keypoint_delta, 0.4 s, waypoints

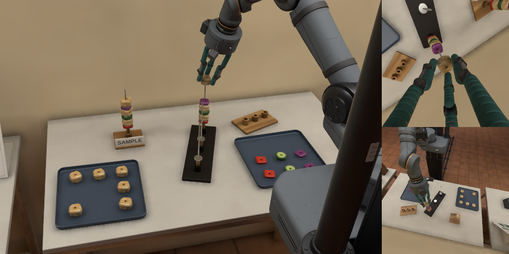R 67 700 1253, -23 94 24, -90 -12 -42, 35. Base. Camera 939, 1 58 81, 100 -2 0

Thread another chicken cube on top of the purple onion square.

R500528499494499497507501503
